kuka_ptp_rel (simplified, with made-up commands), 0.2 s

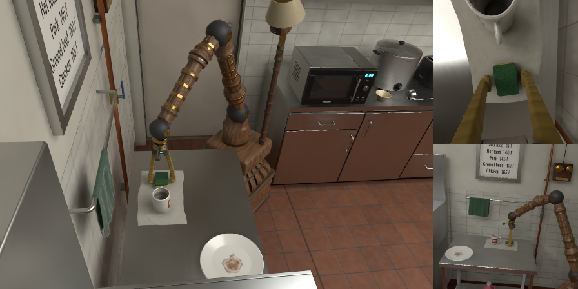R joints -5 23 106 0 51 -40, 795 65 27, 0 0 -100, 71 -71 0, 89. Camera 1641 967 1273, -64 -44 -63, -61 79 7

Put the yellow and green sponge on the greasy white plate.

GRIP(50.7)
